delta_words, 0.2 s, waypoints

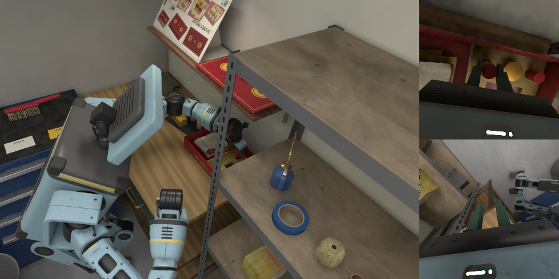R -53 1031 582, 0 100 0, -99 0 -17, 26. L 250 1111 1111, 31 93 20, 57 -1 -82, 28. Base. Camera 1182, 6 68 73, 100 -9 0

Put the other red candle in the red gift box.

R right 0 L right 1 down 5 away 2 close 3 B500500500
